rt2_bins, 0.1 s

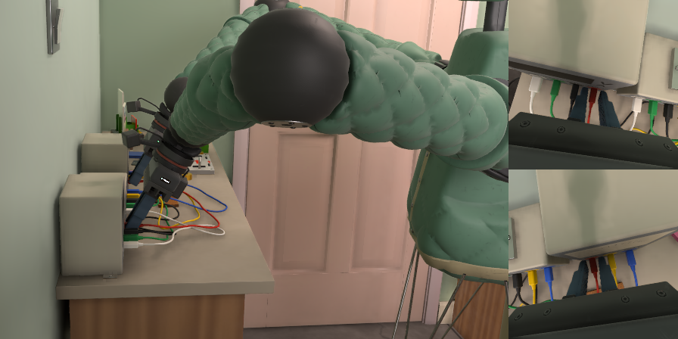R 771 -14 53, 48 15 -86, 29 -96 0, 19. L 689 255 53, 48 14 -87, 29 -96 0, 19. Camera 356 1297 448, 11 -96 -26, -99 -13 5

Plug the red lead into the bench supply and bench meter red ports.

0 127 127 129 128 128 128 210 127 128 130 128 128 128 210
